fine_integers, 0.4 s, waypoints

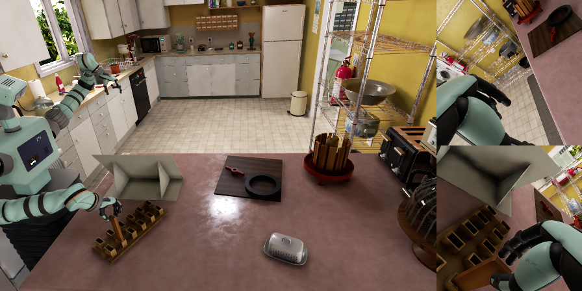R 571 -297 170, -1 0 -100, 47 88 0, 20, tips 13 23 104, 20 56 106, 6 56 105. L 358 351 455, 0 1 -100, -96 -29 0, 39, tips 13 -4 105, 13 -75 105, 5 -36 62. Base. Camera 1082 -982 879, -10 86 -50, 99 9 -5
57136,-29730,17009,-7601,-30424,53,2034,1284,2306,10411,2004,5592,10562,559,5609,10488,35842,35108,45536,-25242,18651,93,3888,1309,-410,10456,1263,-7474,10524,518,-3641,6213,0,0,0

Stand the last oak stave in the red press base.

57062,-29706,15932,-7607,-30429,62,2040,1304,2248,10419,2029,5617,10507,556,5617,10485,35819,35138,45533,-25235,18644,100,3884,1305,-420,10457,1270,-7511,10519,520,-3660,6190,-3,-24,-2
